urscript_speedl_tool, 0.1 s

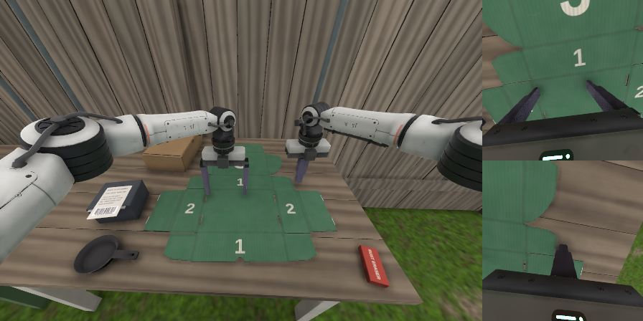R 222 442 442, 4 100 0, 100 -4 0, 0. L -53 444 384, 0 99 -14, 100 0 -1, 120. Base. Camera 472, 0 62 78, 100 0 0

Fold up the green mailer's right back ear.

speedl(in_tool([-0.007, -0.013, 0.058, 0.00, 0.00, 0.00]), a=5) # right
rq_move(255) # right
speedl(in_tool([0.014, -0.007, 0.084, 0.00, 0.00, 0.00]), a=5) # left
rq_move(16) # left
set_base([0.000, 0.000, 0.00])
